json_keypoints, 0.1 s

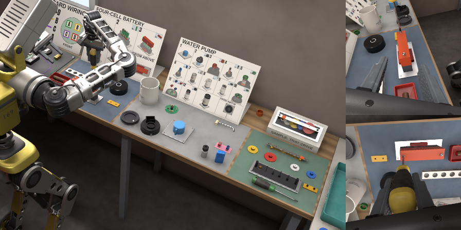R 444 -56 241, 0 0 -100, -25 97 0, 29. L 424 160 166, 5 -91 -42, -92 12 -37, 50. Base. Camera -789 -1109 1381, 67 33 -67, 53 -84 11
{"right": {"points": [443.6, -56.2, 361.0, 450.4, -80.0, 241.0, 437.8, -32.4, 241.0]}, "left": {"points": [418.1, 269.0, 216.2, 391.9, 164.7, 152.5, 456.6, 156.2, 178.7]}, "base": [0.0, 0.0, 0.000]}

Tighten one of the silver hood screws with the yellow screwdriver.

{"right": {"points": [444.3, -57.4, 358.0, 441.3, -67.0, 238.0, 446.5, -47.4, 238.0]}, "left": {"points": [418.4, 269.0, 216.2, 392.2, 164.6, 152.5, 456.9, 156.1, 178.6]}, "base": [-0.1, 0.0, 0.000]}
